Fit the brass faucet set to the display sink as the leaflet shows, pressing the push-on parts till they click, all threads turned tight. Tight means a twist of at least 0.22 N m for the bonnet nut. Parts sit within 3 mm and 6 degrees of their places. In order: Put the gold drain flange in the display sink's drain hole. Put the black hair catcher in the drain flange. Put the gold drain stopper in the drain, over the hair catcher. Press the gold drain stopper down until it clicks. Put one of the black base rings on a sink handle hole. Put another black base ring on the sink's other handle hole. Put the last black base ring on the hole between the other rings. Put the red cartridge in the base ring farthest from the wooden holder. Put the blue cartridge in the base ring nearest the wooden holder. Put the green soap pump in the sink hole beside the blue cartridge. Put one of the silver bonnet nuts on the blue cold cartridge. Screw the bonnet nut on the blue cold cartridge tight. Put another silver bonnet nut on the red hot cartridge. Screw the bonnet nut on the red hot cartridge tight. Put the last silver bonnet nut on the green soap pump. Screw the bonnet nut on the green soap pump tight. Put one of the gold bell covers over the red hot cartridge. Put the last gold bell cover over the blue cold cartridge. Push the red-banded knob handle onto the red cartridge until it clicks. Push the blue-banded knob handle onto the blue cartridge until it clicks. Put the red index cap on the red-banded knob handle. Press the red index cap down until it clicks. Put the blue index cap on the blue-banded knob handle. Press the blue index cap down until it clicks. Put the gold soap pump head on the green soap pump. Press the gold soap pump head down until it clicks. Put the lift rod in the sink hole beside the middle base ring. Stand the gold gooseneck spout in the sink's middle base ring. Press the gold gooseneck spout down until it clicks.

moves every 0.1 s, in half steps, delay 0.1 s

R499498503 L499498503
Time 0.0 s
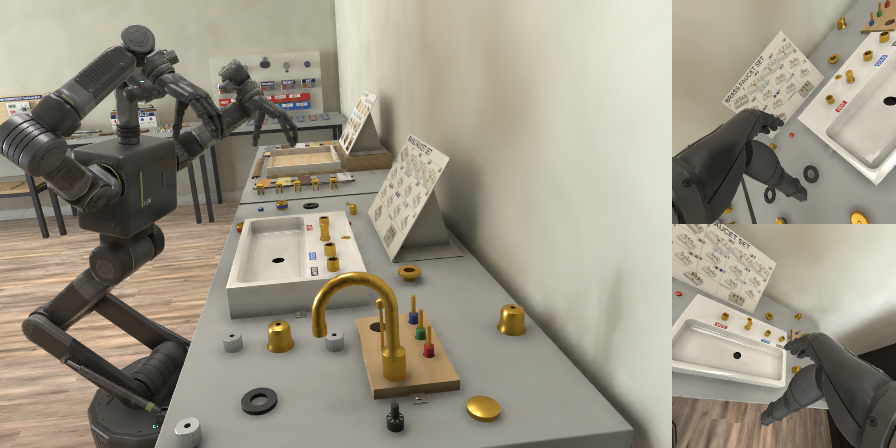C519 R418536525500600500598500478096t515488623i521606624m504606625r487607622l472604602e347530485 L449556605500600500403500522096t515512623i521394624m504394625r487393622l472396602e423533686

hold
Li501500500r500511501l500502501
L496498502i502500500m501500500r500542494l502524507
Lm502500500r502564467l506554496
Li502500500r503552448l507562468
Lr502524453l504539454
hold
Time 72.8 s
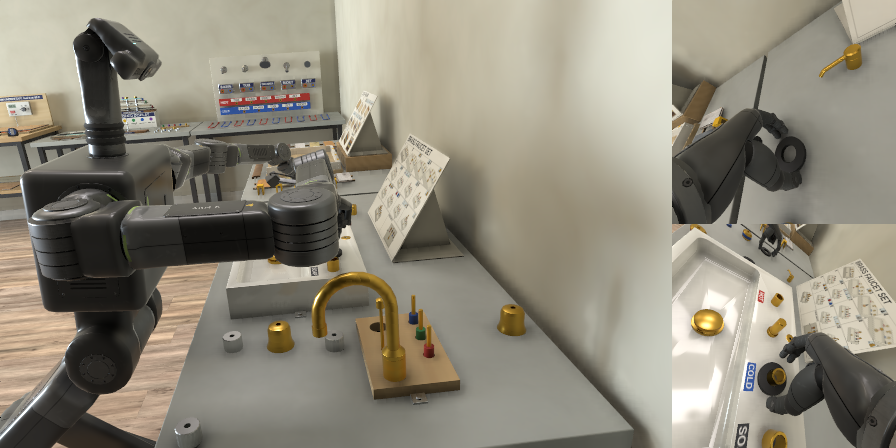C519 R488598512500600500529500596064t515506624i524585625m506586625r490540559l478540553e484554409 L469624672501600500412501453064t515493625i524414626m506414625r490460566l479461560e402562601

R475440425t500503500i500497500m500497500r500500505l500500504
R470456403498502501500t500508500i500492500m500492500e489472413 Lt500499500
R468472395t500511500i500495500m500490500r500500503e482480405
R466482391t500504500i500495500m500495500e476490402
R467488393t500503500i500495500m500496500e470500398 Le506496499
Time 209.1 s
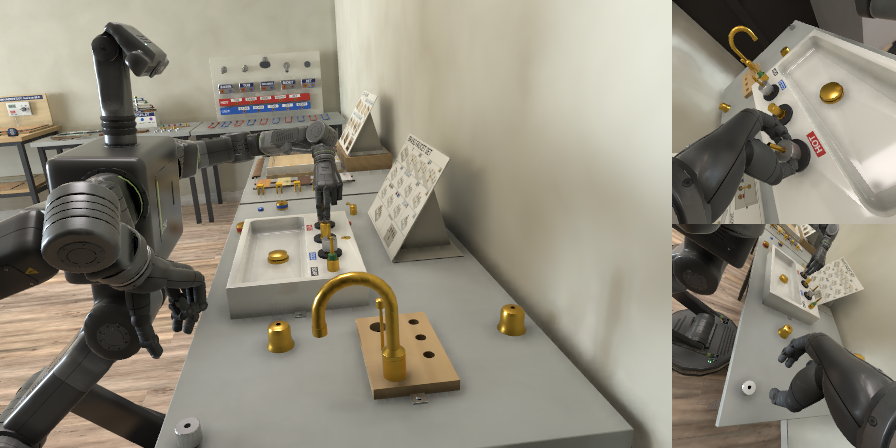C519 R437584389501600501530499595042t515518624i524576625m506576625r490540566l478539560e361559362 L484600563500600500501500600029t517475624i524432625m506431625r490459558l479460552e421561621

L502500499498602501500t500498500i500501500m500501500r500500501e580502450
L502500499500584500500t501500500i499500500m500500499l500501501
L502500499500512500500t500501500i500499500m500499500
L500500500501438502500t500501500i500498500m500498500
L499500503501400502500t500502499i500498499m500497500e426496547
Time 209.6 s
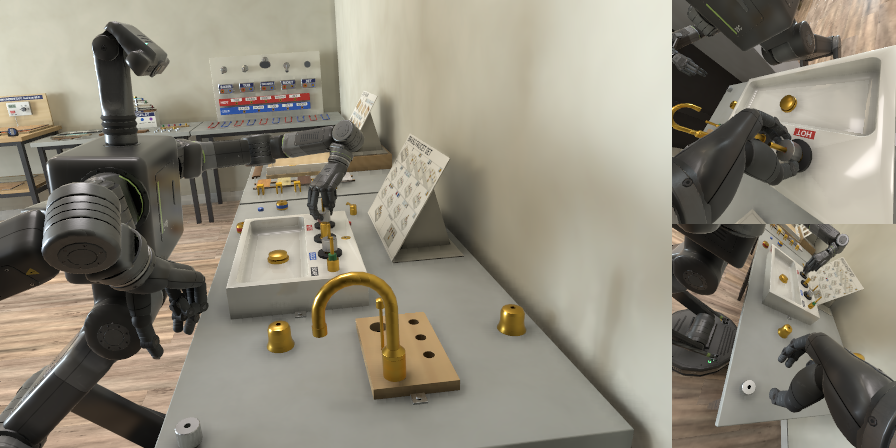C519 R437584389500600501530499595042t515518624i524576625m506576625r490540566l478539560e361559362 L485600562500600500562500579032t517478625i524430626m506431625r491459558l478460553e435563612

L497498504500394500500t500503499i500496499m500496500
L499498503500394500500i500497500m500498500
L500498500499392498500t499502500r500500502l500500503
L502500499499394498500m500499500
L500500500497398499500r500501506
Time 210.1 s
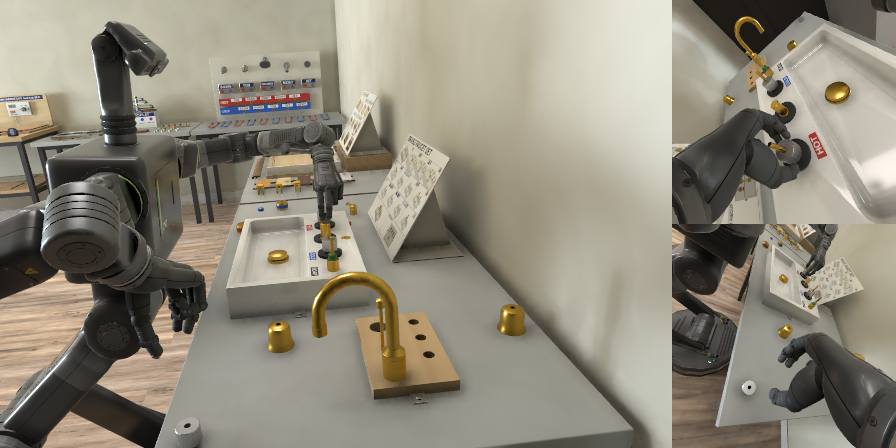C519 R437584389501600501530499595042t515518624i524576625m506576625r490540566l478539560e361559362 L484600563500600501474499597039t516481624i524426625m506427625r491459559l478460553e415561623

L500500500498402501500t499499501l500500502e457480512
L500500500500406500500r500500504
L502498499500406500500t499499500r500500502l501500502
L503500501500408500500r499500502
L504500500500404500500l500500502
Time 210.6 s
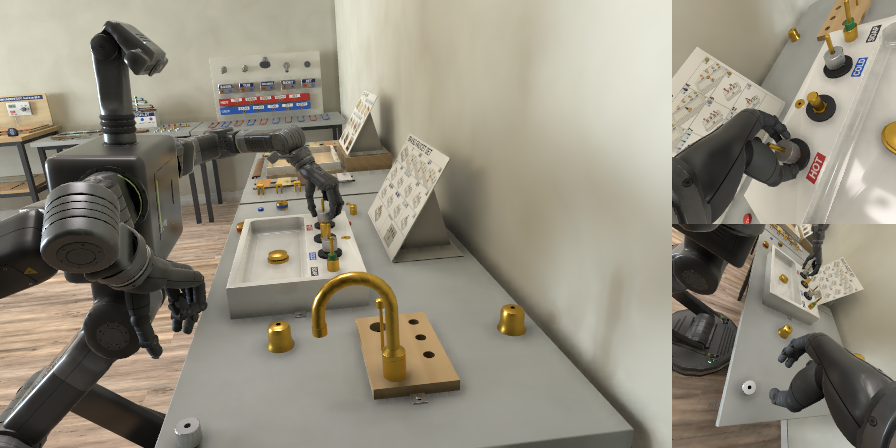C519 R437584389501600501530499595042t515518624i524576625m506576625r490540566l478539560e361558362 L484600562499600500410499543039t515480625i524426626m506426625r491460565l478460557e405557626

L504500500500398500500l500500502
L504498500500392500500t500495500i500506500m500504501e590508469
L504498503500392500500
L504498503502432499500i500506500m500504500
L503500501503510501500t500496499i499503499
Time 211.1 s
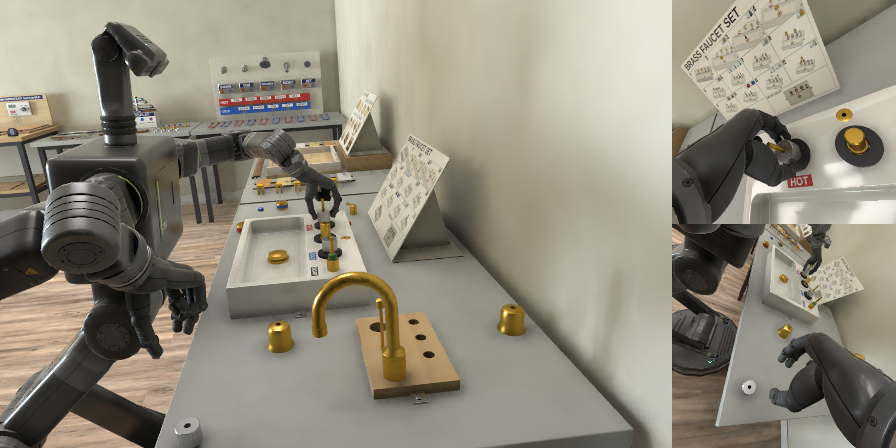C519 R437584389501600501530499595042t515518624i524576625m506576625r490540566l478539560e361559362 L484600562500600499411500455033t515477624i524430626m506429626r490460566l478460559e422560620

L501502502501576502500t502481495i499509498m500509497r500499498l501500498
L498500505499604503500t503470490i498514496m500514495r500500497
L499500507500606500500t502466487i498516495m500516493l501500497
L501500506499600498500t501465485i497518494m500518492r500500497e432486521
L503500505497596499500t500464484i497518493m499519492r500500497l501500498
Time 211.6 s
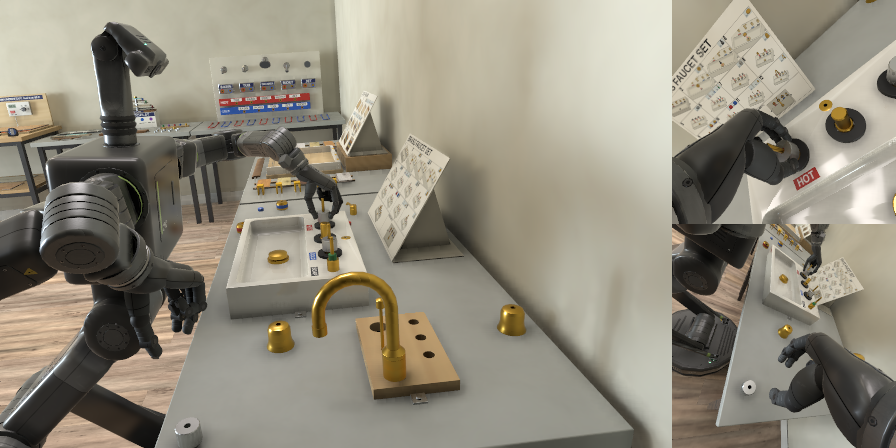C519 R437584389501600501530499595042t515518624i524576625m506576625r490540566l478539560e361559362 L484600562499600500400499506026t518473624i524433625m506431625r490460564l479460557e410559625

L505498504498594501500t499467486i498517494m499517493l500500498
L505498504497594499500t498472489i498514495m500514494r500500497l500500498
L507500505497598499500t497477492i499511497m501512496l500500498
L506498503497602499500t495484495i498507498m501508497r500499497l500499498
L506498503499604498500t494490497i499504499m500505498r500499497l500499498
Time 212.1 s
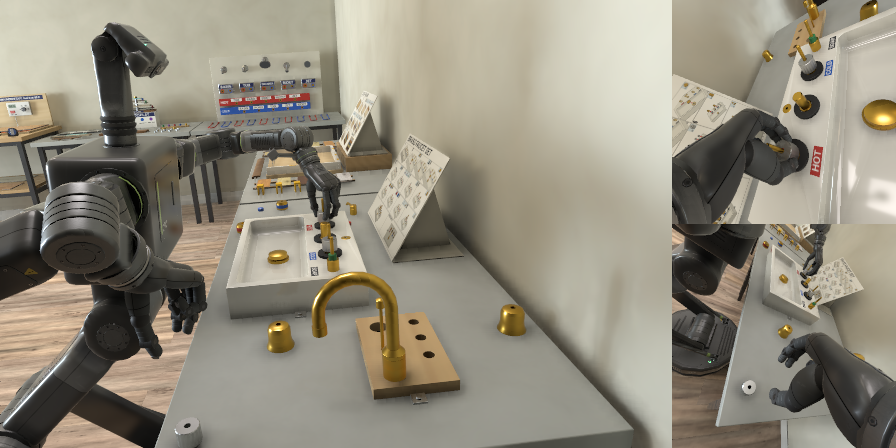C519 R437583389501600501530499595042t515518624i524576625m506576625r490540566l478539560e361559362 L483600562499600500438499579026t518473624i524434625m506431625r490460560l479460554e408559626

L508498502497606499500t494493498i499503499m500504499l500499498e573512471
L507498501497606499500t495491497m500505498r500499498
L507498501497608499500t496485496i499507498m500508497r500499499
L508498498498608501500t498493499i499503500m500504499e589504449
L507498496498606501500t501500500i500499500m500499500r500501501l500500501e585494447
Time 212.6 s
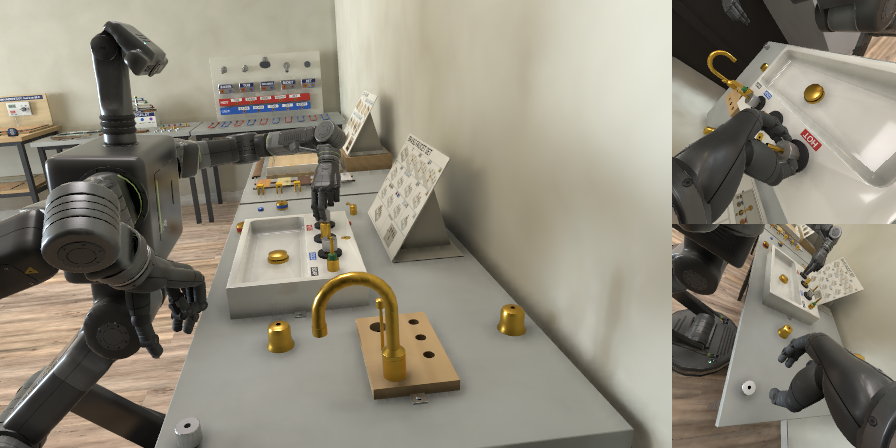C519 R437584389501600501530499595042t515518624i524576625m506576625r490540566l478539560e361559362 L483600563500600500527500596028t516474624i524433625m506430625r490459557l478459551e426562618

L507498496498552501500t500501500r500501501e542494473
L505498497500474500500t499502500i500498500m500498500e483502511
L502498499500424500500t498501500i500498500m500497500
L498498501499410498500t499502500i500498500m500496500
L498498501497408499500m500499500
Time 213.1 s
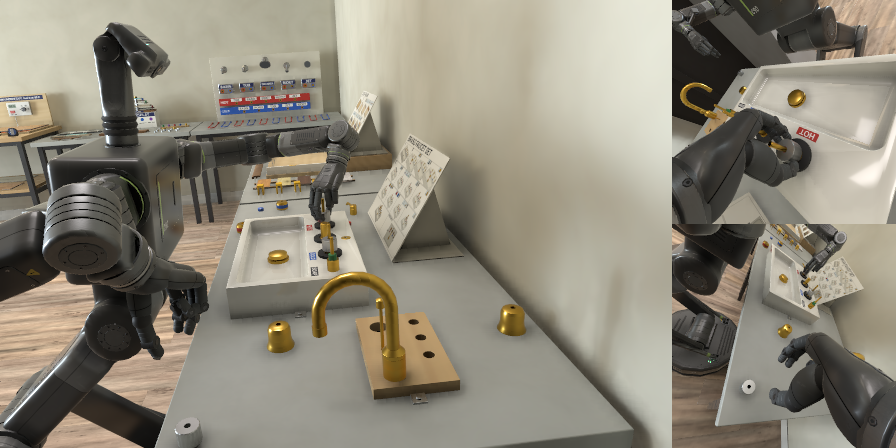C519 R437584389500600501530499595042t515518624i524576625m506576625r490540566l478539560e361559362 L485600562500600501543499590034t517478624i524430625m506428625r490460558l478459552e431562615

L499498503498408501500e423486538
L501500502500408500500
L502498499500408500500t498499500i499501500r500500506l501502505
L500500500500406500500t498495500i499505500m501504500r500500508l501502507
L501500502500406500500
